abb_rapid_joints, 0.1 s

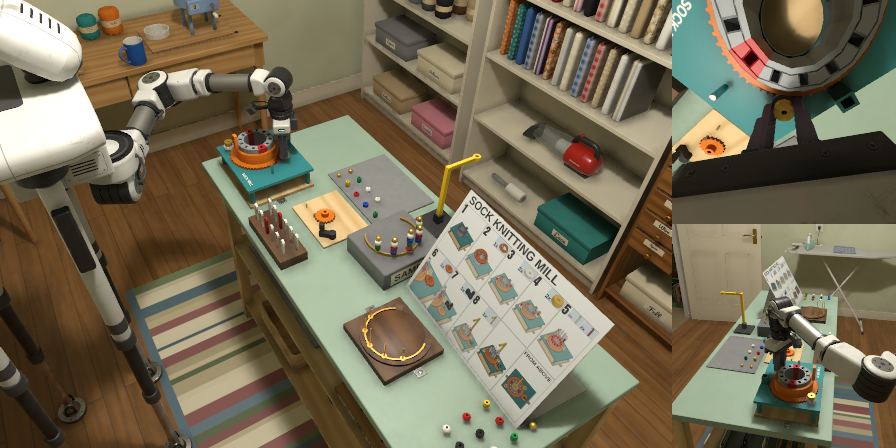R joints -61 95 80 105 82 99 161, 719 70 103, 0 0 -100, 44 90 0, 23. Torso joints 547. Base. Camera 179 -1167 1083, 36 62 -69, 86 -50 0
MoveAbsJ [-61.1,95.4,79.6,105.1,82.1,98.6,160.9], vmax, fine, tool0;
g_MoveTo 23.3;
Set_torso [547.1];
Set_base [0.0,0.0,0.0];

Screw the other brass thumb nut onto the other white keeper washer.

MoveAbsJ [-61.1,95.3,79.7,105.2,82.1,98.5,161.0], vmax, fine, tool0;
g_MoveTo 38.3;
